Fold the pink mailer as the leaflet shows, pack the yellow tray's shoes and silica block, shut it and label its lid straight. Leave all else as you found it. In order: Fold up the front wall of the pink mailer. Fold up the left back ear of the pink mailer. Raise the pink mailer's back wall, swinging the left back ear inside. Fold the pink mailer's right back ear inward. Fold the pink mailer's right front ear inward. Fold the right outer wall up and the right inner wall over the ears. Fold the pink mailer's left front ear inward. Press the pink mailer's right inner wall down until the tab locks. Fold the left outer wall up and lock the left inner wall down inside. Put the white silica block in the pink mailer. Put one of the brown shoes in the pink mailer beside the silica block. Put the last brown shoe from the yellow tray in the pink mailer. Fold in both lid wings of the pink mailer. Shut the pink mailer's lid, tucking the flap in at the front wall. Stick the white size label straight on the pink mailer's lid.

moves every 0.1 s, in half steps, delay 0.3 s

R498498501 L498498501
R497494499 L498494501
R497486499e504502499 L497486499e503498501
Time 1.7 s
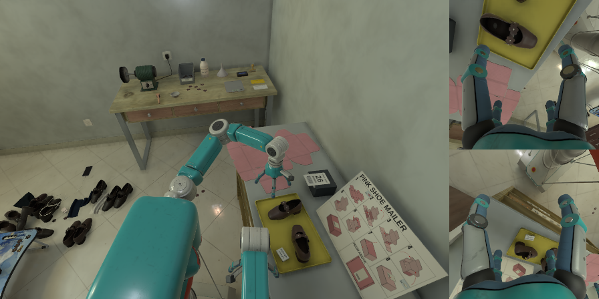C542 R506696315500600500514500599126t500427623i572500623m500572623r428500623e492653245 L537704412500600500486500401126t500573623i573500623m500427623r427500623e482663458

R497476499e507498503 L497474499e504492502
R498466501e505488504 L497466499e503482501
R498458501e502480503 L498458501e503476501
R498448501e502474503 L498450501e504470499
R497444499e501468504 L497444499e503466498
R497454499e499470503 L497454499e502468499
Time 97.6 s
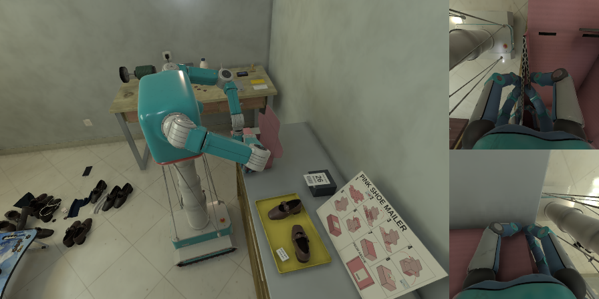C542 R512751473492599488414500551009t500486622i506500622m500508622r488500622e518666416 L502739510501600500550499586016t500519618i509500617m500490617r492500616e486652573

L509488513t500509505i521500507m500480506r478500507
L505482511t500513504i525500505m500476505r477500505
L503472508t500508502i511500502m500487502r489500502
L500448507t500509500i507500500r493500500
L503430512502500499500t500495500i493500500m500507500r506500500e505448518
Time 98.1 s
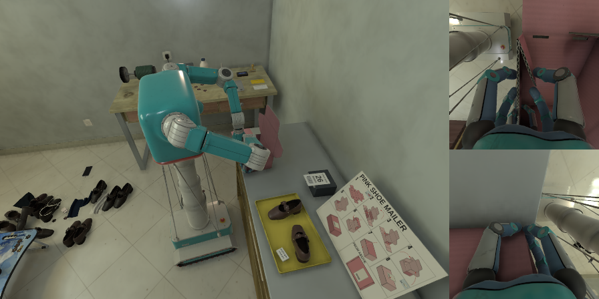C542 R512751474493599487414500551009t500485622i506500622m500508622r488500622e518666417 L504736513503600501551498586046t500531623i529500623m500471623r472500623e486650575

L527448537503504491500t500486500i487500500m500513500r512500500
L553482561506508484500t500487500
L563502573507510481500t500489499i494500499m500509499
L562508572508510480500t500488495i484500494m500516494r515500494
L551510559505508482500t500495499i495500499m500504499r504500499
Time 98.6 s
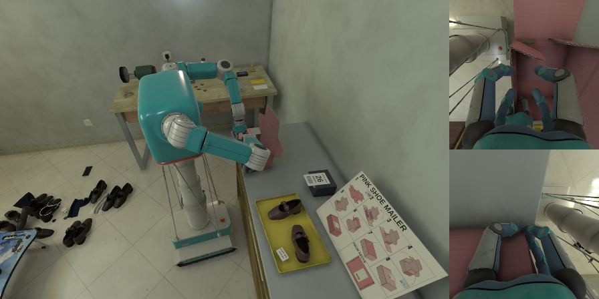C542 R512751474493599486414501551009t500485622i506500622m500508622r488500622e518666417 L510725521510599503552492585038t500526624i525500624m500474624r475500624e485640582

L536506543504506488500t500490496i485500494m500514494r514500494
L520502523t500482490i475500484m500525484r525500484
Lt500498499i496500499m500504499r504500499
Lt500507504i510500505m500490505r490500505
Li513500507r487500507
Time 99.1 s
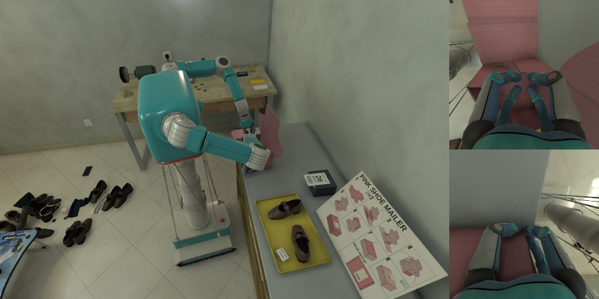C542 R512751474493599486414501551009t500485622i506500622m500508622r488500622e518666417 L521727535523597506556482581007t500511619i508500618m500491618r492500618e483639589

hold
Lm500496502
hold
L503500498
hold
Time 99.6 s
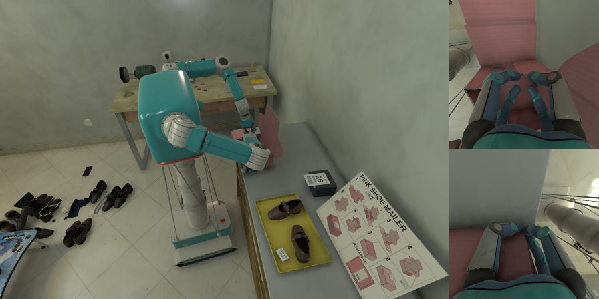C542 R512751474493599486414501551009t500485622i506500622m500508622r488500622e518666417 L521727535523597506556482581023t500518623i518500623m500481623r482500623e483639589

hold
hold
L514508500500504500500i499500500m500501500r501500500
L526518502500508500500
L523528502500508500500
L516534502m500501500
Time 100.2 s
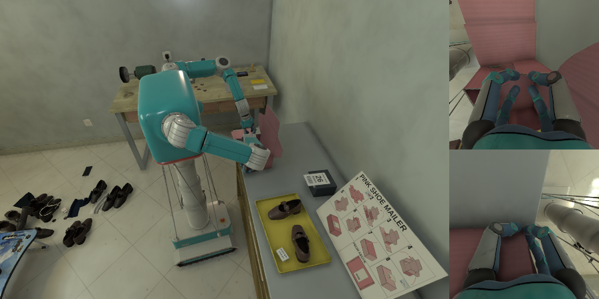C542 R512751474493599486414501551009t500486622i506500622m500508622r488500622e518666417 L523728534523597506557482580024t500518623i518500623m500481623r482500623e483640588

L511536502
L508532502
L507518500
L504506499
hold
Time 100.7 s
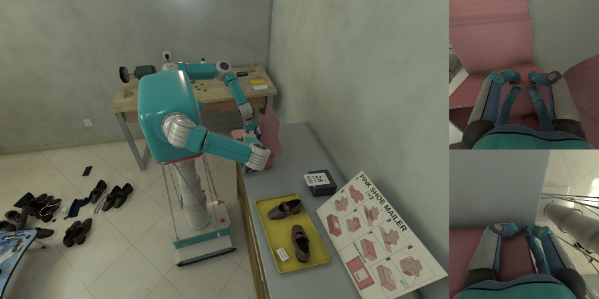C542 R512751474493599486414501551009t500485622i506500622m500508622r488500622e518666417 L527737535523597505560482578023t500518623i518500623m500482623r483500623e483646585

Lt500496500i496500500m500504500r504500500
L500498500t500495500i495500500m500505500r505500500
Lt500495500i495500500m500505500r505500500
Lt500495500i495500500m500506500r505500500
Lt500495500i495500500m500505500r505500500
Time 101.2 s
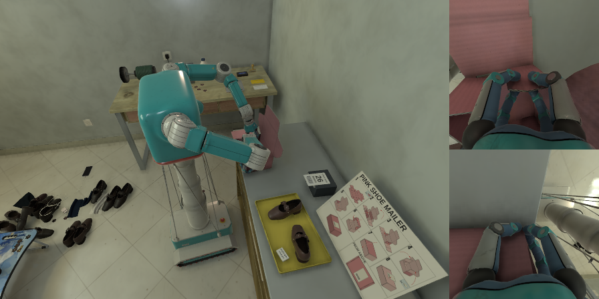C542 R512751474493599486414501551009t500486622i506500622m500508622r488500622e518666417 L527738535523597505560482578018t500516623i515500623m500484623r485500623e483647585

Lt500495500i495500500m500506500r505500500
Li494500500m500506500r506500500
Lt500500499i494500499m500501499r506500499
Lt500496498i495500498m500505497r504500498
Lt500492496i491500494m500510494r509500494
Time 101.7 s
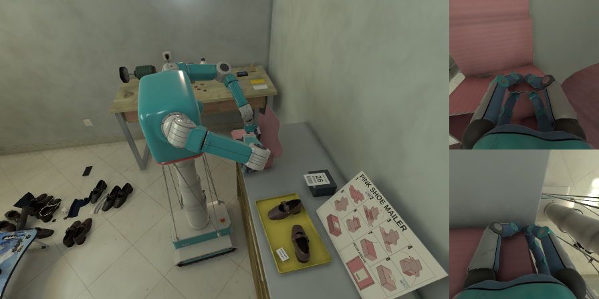C542 R512751474493599486414501551009t500485622i506500622m500508622r488500622e518666417 L527737535523597505560482578007t500511624i510500624m500490624r491500624e483647585

R494524492 Lt500489495i488500492m500514492r512500492
R496518493 Lt500491495
R497510495
R498502497
R499496498 L499498498501498497500
R500496500498498504500 L490500499501496494500e500498500
R500498500498496504500 L481502501503496493500e500498500
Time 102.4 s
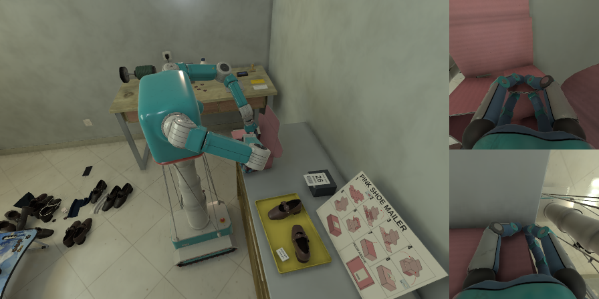C542 R512751474492599486414500551009t500486622i506500622m500508622r488500623e518666417 L527738535523597505560482578004t500509623i508500623m500491623r492500623e483647585

R497498499499496506500 L477504501503494491500e498502504
R497498499499496506500 L474504500502492489500e496508505
R498498501498496504500 L474506500502492489500
R498500501498496504500 L477504501503494491500
L483504499
